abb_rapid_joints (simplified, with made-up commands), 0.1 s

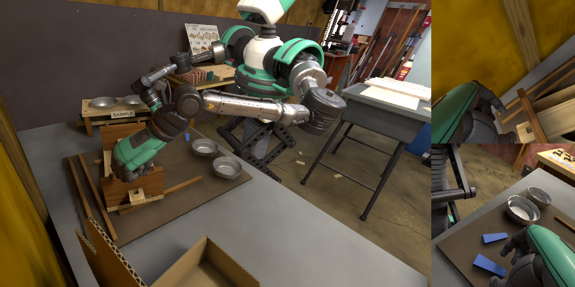R joints 75 21 -78 71 109 -88 -69, 439 -16 40, -23 -12 -97, -50 86 1, 21, tips 15 21 124, 15 72 126, 6 43 74, -10 40 66, -21 39 59. L joints 81 59 -67 75 77 -58 22, 648 364 163, 1 -19 -98, -100 -7 0, 18, tips 15 -23 125, 15 -70 126, 6 -44 74, -10 -40 66, -22 -39 59. Torso joints 240. Base. Camera 680 763 502, -43 -72 -53, -89 45 11
T_ROB_R: MoveAbsJ [74.9,21.4,-78.0,71.2,109.3,-87.8,-69.2], v10, fine, tool0;
T_ROB_R: g_MoveTo 21.4;
T_ROB_R: Set_thumb [15.1,21.3,124.1];
T_ROB_R: Set_index [15.1,72.0,125.5];
T_ROB_R: Set_middle [6.3,43.5,74.5];
T_ROB_R: Set_ring [-9.9,40.2,65.8];
T_ROB_R: Set_little [-21.1,39.1,59.2];
T_ROB_L: MoveAbsJ [81.3,59.2,-67.2,75.4,76.8,-58.3,22.2], v10, fine, tool0;
T_ROB_L: g_MoveTo 18.4;
T_ROB_L: Set_thumb [15.3,-23.2,124.8];
T_ROB_L: Set_index [15.3,-69.8,125.7];
T_ROB_L: Set_middle [6.2,-43.5,74.0];
T_ROB_L: Set_ring [-9.7,-40.1,66.0];
T_ROB_L: Set_little [-21.6,-39.3,59.5];
Set_torso [239.8];
Set_base [0.0,0.0,0.0];

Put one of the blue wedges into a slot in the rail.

T_ROB_R: MoveAbsJ [74.8,21.0,-80.0,69.8,109.8,-86.2,-70.8], v100, fine, tool0;
T_ROB_R: g_MoveTo 21.5;
T_ROB_R: Set_thumb [14.5,20.8,124.8];
T_ROB_R: Set_index [14.9,72.2,125.6];
T_ROB_R: Set_middle [6.2,43.5,74.6];
T_ROB_R: Set_ring [-9.9,40.3,65.5];
T_ROB_R: Set_little [-20.9,39.2,59.3];
T_ROB_L: MoveAbsJ [81.4,59.2,-67.1,75.4,76.8,-58.3,22.2], v10, fine, tool0;
T_ROB_L: g_MoveTo 18.6;
T_ROB_L: Set_thumb [15.5,-23.1,124.8];
T_ROB_L: Set_index [15.0,-70.1,125.7];
T_ROB_L: Set_middle [5.7,-43.5,74.2];
T_ROB_L: Set_ring [-9.8,-40.9,65.6];
T_ROB_L: Set_little [-20.6,-39.3,59.0];
Set_base [0.0,0.1,0.0];
